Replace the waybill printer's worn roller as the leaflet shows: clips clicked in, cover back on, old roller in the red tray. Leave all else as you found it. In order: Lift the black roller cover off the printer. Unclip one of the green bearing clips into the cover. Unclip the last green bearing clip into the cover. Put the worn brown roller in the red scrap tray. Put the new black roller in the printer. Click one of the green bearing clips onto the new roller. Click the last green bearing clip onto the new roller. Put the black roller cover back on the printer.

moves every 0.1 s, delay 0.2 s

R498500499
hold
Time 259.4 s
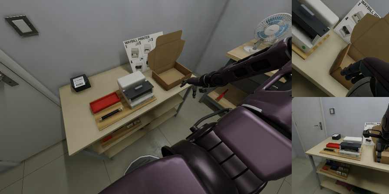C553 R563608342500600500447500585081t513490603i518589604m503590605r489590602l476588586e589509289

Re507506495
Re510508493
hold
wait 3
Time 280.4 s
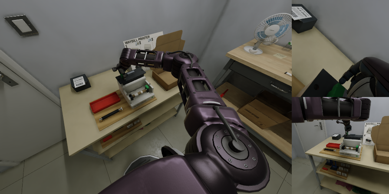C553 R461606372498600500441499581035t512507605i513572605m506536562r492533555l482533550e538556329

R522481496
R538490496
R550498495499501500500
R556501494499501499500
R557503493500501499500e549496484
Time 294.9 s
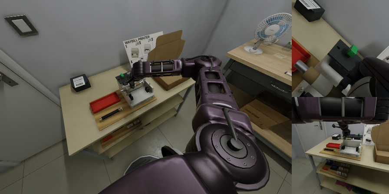C553 R473611350500600500443500582008t513524604i513552605m505537553r492535548l482534543e552559327

R447502464e443488506
R447507471e442487502
R448515483
R451525500
R458533516
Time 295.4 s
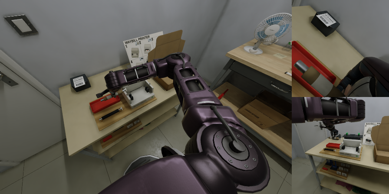C553 R450613335500600500443500582008t513524604i513552605m505537553r491535547l482535543e530557329

R464538526
R469539529
R475534526
R482524519
R490514512
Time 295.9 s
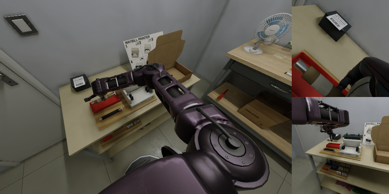C553 R430629341501600499443501582008t513524604i513552605m505537553r491535547l482535543e509566322

R496506505
hold
hold
hold
hold
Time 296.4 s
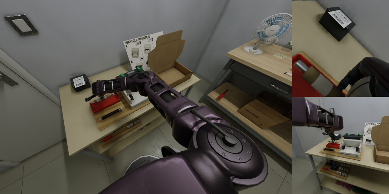C553 R425636347500600500443500582008t513524604i513552605m505537553r491535547l482535543e502571318

R500508499501500499500
R501518499
R501525498
R500526498
R500521498501500500500
R500514499
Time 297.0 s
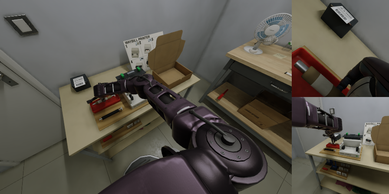C553 R425642347501600500443500582008t513524604i513552605m505537553r491535547l482535543e501575316

hold
R500501499
hold
hold
hold
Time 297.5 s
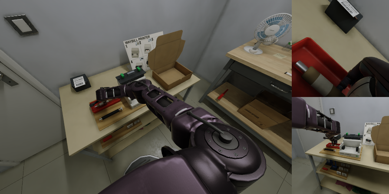C553 R425649347501600501443500582008t513524604i513552605m505537553r491535547l482535543e500579314

Rt500509497i501491497r500501500
Rt500503499i500497499r500501500
Rt500499500i500501500r500499500
Rt500497500i500503500r500499500
Rt500495500i500505500
Rt500487500i500515500m500501503r500500503l500500502
Rt500491500i500512500m500499504r500499503l500499503
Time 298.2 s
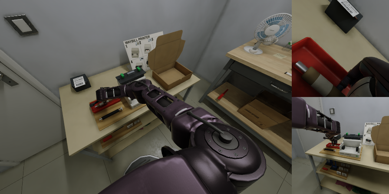C553 R425649347501600501443500582012t512521604i513554605m505537553r491535547l482535543e500579314

Rm500500505r500499506l501498505
Rm500500505l500499503
Rm500500505r500500502l500500503
Rr500500502
Rl501500502
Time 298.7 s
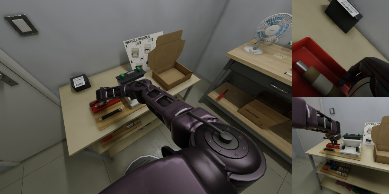C553 R425649347501600501443500582028t512512604i513567605m505537558r492534553l482533547e500579314

Rm500500501r500500502
hold
R500498499
R500491499
R500481499
R501470497e508482511
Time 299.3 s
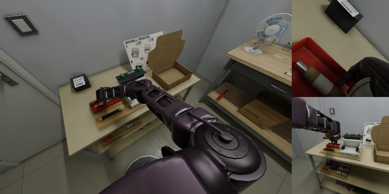C553 R425648347501600501443500582028t512511604i513567605m505537562r492534555l482533550e500578314

R503465494e511478513
R509472485e516483513
R516485475e520491512
R522498465499501500500e524500509
R526506459e525504507
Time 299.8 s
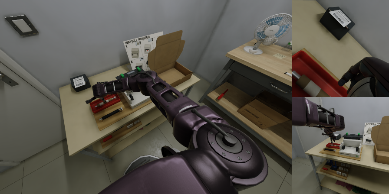C553 R428636343501600501443499582028t512511604i513567605m505537562r492534555l482533550e505572319

R527510458499501500500e522508504
R525509461e520508503
R519507469e513508501
R513505478e508506500
R506503488e504503500
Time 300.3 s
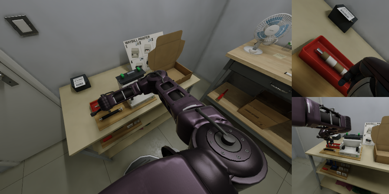C553 R441638324500600501444499583028t512511604i513567605m505537562r492534555l482533550e516574323

R502502495
hold
hold
hold
hold
R499508499500499501500t500505500i500495500
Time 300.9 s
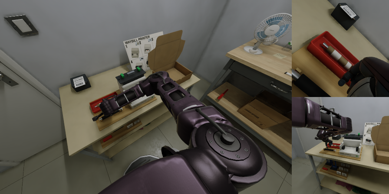C553 R443639322501600500444500583028t512511604i513567605m505537562r492534555l482533550e517575323

R499517499
R499521499500499500500t500505500i500495500
R499517499t500504500i500494500
R499510499t500504500
R500504499t500504500i500494500
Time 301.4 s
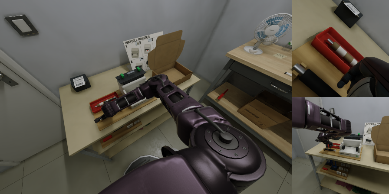C553 R442646322500600500443500582021t512516604i513562606m505537562r492534555l482533550e517578321

Rt500504500i500494500
Rt500504500i500494500
Rt500504500i500494500
Rt500504500i500499499
Rt500504500i500499499
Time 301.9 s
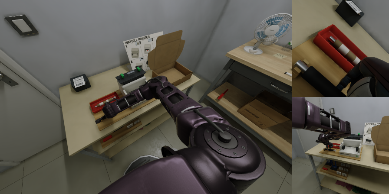C553 R442647322500600500443500582010t513522604i513554606m505537562r492534555l482533550e517580321

Rt500503499i501493498
Rt501507498i502488497m500500498r500500498l500500499
Rt501511497i502484496m500500497l500500498
Rt501511497r500500497
R500495498m500500497l501500498
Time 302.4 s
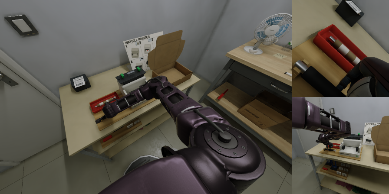C553 R442647322500600500443500582008t513524604i513552605m505537561r492534554l482533549e517580321

R500487498r500500498l501500498
R499474500m500500497r500500498e501482507
R497461503t501512497i502487496r500500498l500500498
R495450505e499463511
R495444506i502488496m500500498r500500498l500500498e496450511
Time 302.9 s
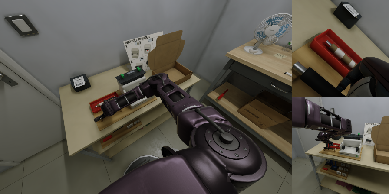C553 R442641322500600500443500582009t513523605i513551606m505537557r492534551l483533546e517577322

R500445510e501447510
R509449515e510448508
R522460521m500500498r500501499l500501499
R535474527
R543487530
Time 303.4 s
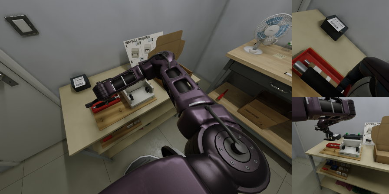C553 R443616328500600501443499582009t513523605i513551606m505537555r492534549l482533544e519555327

R547494531
R548498531r500501499l500501499
R549500531
R548500531
R548499530
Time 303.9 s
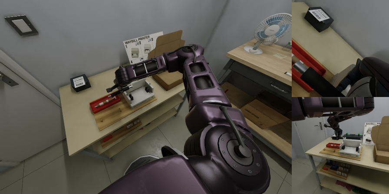C553 R465611344500600500443500582009t512523605i513551606m505537553r492535548l482535543e541549329

R544502528
R538509524
R527520518e515500495
R515532510e502504499
R506534503
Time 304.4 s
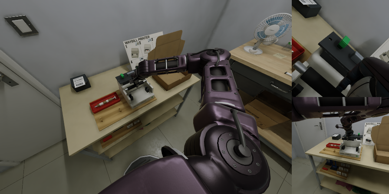C553 R485614358500600500443500582009t512523605i513551606m505537553r492535547l482535543e561551324

R501529499
R500518499
R500508499
hold
hold
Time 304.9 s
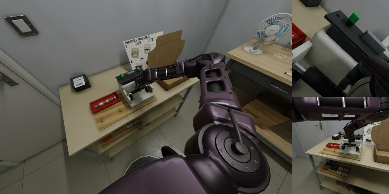C553 R488627360500600500443500582009t512523605i513551606m505537553r492535547l482535543e561554324

hold
R500503500501501499500
R500508501501502499500
R500512501
R499513500
R499514499
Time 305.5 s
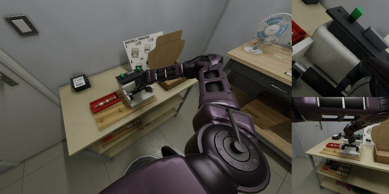C553 R488629361501600501445500583009t512523605i513551606m505537553r492535547l482535543e560556325

R500514498
R500513498
R499511499
R499506499
hold
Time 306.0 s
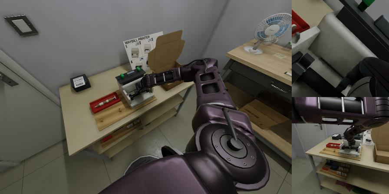C553 R488637361501600501445500583009t512523605i513551606m505537553r492535547l482535543e558561325

R500500499
Rt502513496i502489496m500501499r499501499
hold
Rt501506498i501494498
Rt499500500i500499500m500499501r501499501
Rt500498500i500502500
